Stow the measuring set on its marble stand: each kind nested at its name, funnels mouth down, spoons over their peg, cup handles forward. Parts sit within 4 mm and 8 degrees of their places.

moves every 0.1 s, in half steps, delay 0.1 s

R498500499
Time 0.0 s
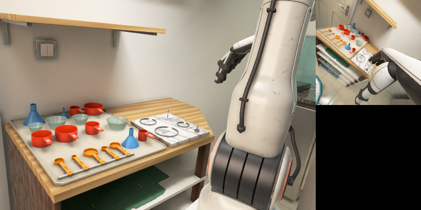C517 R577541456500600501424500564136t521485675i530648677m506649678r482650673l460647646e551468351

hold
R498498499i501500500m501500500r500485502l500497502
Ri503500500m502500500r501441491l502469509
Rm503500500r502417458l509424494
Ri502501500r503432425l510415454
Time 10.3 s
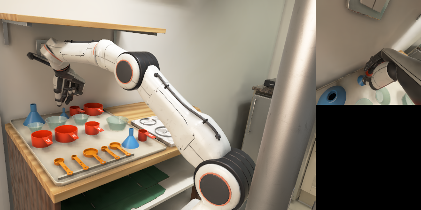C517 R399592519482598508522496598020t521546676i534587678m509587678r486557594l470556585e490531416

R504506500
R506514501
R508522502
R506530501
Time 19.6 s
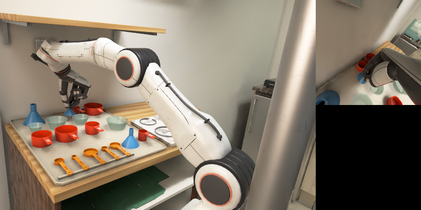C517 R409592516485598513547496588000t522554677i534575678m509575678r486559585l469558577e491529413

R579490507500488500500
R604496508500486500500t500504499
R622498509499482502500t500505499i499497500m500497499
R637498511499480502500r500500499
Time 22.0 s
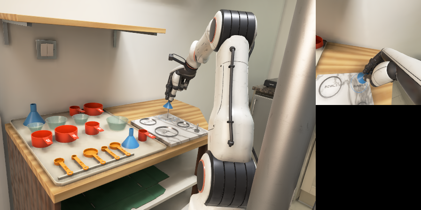C517 R524582542481598501482496598000t521555677i534575678m509574678r486559584l470558576e548501409

hold
hold
R499498497500498500500
R498500496
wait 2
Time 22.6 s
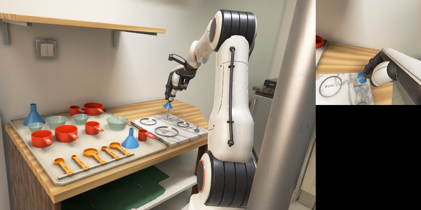C517 R524583542481598501481496598000t521554677i534575678m509574678r486559585l469558577e548501409

hold
R499498497500500496500
R499500495501500491500
R499508495502500489500
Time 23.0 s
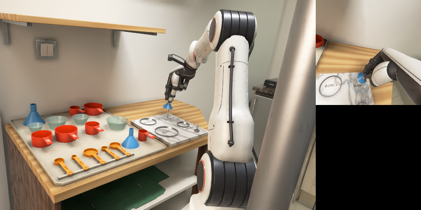C517 R524583542483599501481496598000t521554677i534575678m509574678r486559585l469558577e548501409

R499518495502500489500
R498528496
R499532497
R501534498501500498500
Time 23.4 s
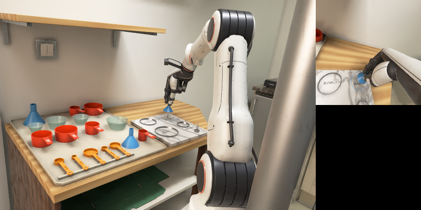C517 R524588542489599501481497598000t521554677i534575678m509574678r486559585l469558577e547501409

R502534497
R499530497
R499524497
R499518497
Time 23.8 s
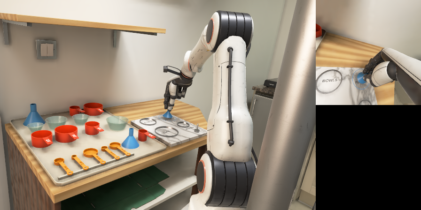C517 R524596542489599501481497598000t521554677i534575678m509574678r486559585l469558577e547502411

R501508498
hold
hold
Rt500503499i500499500m500500499r500500501l501499501
Rt500497499i500506500m500507500r500500503l500500502
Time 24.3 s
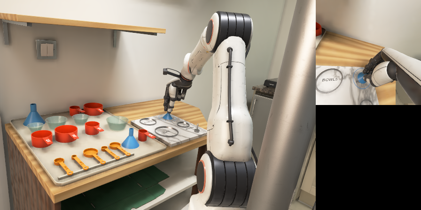C517 R524597542489599502481496598000t521554677i534575678m509574678r486559585l469557577e547502411

Rt500490499i501512500m500514500l500500504
Rt500488500i500508499m500514500r500500503l500500504
R499498497i500510500m500510500r500500503
Rm500504500r500500503l500500502
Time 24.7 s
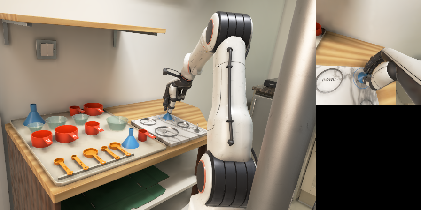C517 R524597542489599501481496598023t521543676i534586678m509589678r486558590l469557582e547502411

Rr499500503l501499502
hold
Rr500499502
Rl500499501
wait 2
R501492498l501500500
